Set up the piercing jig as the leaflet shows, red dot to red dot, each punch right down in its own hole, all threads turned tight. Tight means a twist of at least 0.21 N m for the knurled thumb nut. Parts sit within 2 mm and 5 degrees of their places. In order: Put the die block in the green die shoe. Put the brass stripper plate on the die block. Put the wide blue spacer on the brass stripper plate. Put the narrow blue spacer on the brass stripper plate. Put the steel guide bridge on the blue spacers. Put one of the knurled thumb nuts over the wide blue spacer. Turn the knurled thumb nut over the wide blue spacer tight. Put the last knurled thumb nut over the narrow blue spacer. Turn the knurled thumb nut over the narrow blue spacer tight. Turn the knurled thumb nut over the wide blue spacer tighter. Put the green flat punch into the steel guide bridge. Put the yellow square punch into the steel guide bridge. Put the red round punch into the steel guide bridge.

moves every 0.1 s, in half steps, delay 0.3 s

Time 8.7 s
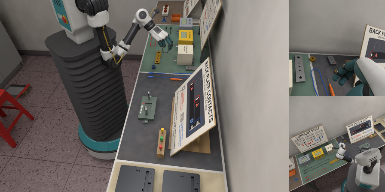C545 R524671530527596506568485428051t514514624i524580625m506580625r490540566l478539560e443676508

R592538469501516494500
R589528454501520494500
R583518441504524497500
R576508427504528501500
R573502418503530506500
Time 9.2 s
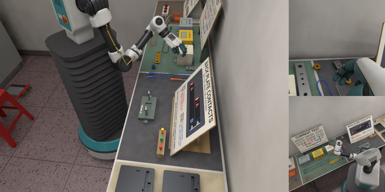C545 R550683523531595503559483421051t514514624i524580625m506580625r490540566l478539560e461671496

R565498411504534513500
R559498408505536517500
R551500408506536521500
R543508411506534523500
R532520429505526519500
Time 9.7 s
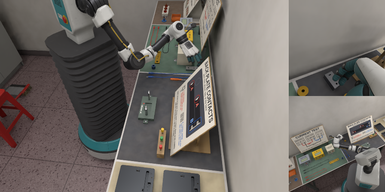C545 R567685504524597500537490408051t514514624i524580625m506580625r490540566l478539560e480658485

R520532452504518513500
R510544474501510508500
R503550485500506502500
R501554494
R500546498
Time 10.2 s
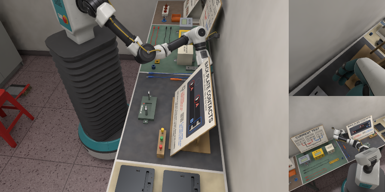C545 R576692485508600501515500401051t514514624i524580625m506580625r490540566l478539560e490651487

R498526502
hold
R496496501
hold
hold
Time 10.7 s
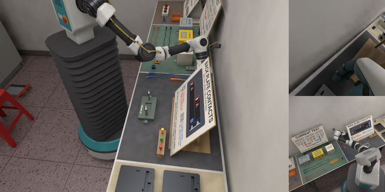C545 R576703484507600501513500401051t514514624i524580625m506580625r490540566l478539560e489653491

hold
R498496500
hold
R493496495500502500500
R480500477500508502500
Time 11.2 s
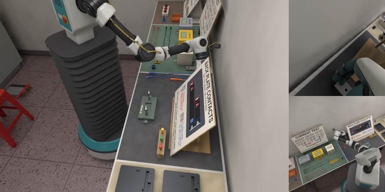C545 R576703484507600501513500401051t514514624i524580625m506580625r490540566l478539560e489653491

R468502459500512502500
R466502455500512500500
R469502463500510500500
R482500481
hold
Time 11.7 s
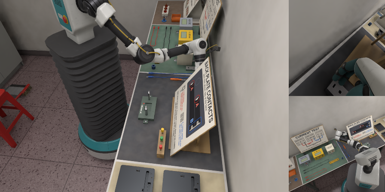C545 R571704477507600500506500400051t514514624i524580625m506580625r490540566l478539560e486652483

hold
R493508497
R491518494498502498500
R491524494
R496522499500500500500
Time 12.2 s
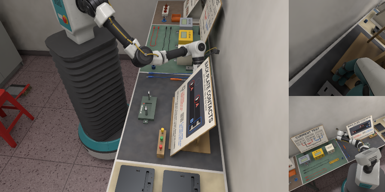C545 R569705474507600500504500400051t514514624i524580625m506580625r490540566l478539560e485652480

R496512501
hold
R498496502
hold
Rt501506500i500495500m500496500
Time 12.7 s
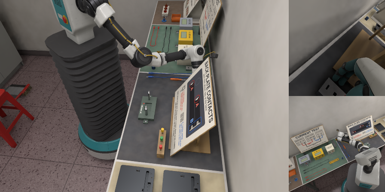C545 R568710473507600500503500400051t514514624i524580625m506580625r490540566l478539560e484653481

hold
Ri500495500m500496500
Rt500504500i500495500m500496500
Rt500503500i500499500m500496500
Rm500496501
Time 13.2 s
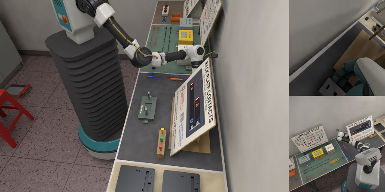C545 R568710473507600500503500400042t515519624i524575625m506576625r490540566l478539560e484653482

Rt500503500m500496500
Rt500503500m500495500
Rt500504500m500495500
Rt500504499i500496499m500498499
Rt501515496i499491498m500493497r500500498l501500498
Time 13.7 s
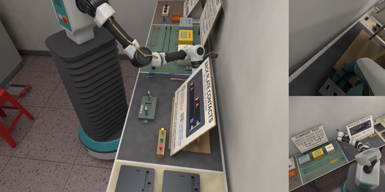C545 R568710473507600500503500400035t515522624i524575626m506570626r490540566l478539560e484653482

Rt502525493i499487497m500488495r500500497
R498494500t502527492i499486497m500487495l501500497
R498486500m500486495r500500497
R498474500i498486497r500500497l501500497
R498460500t502527491m499486495r500500497
R498454500t503527491r500500497l500500498
R498464500r500501497l500500498
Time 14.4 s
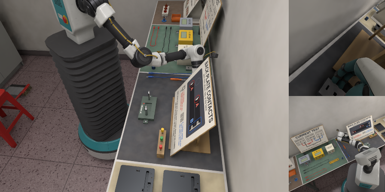C545 R568708473507600500503500400031t515524624i524572625m507569625r490540562l479539556e484653481

hold
Rr500501498l500501498
hold
R499494506
R507494525r500501499l500501499
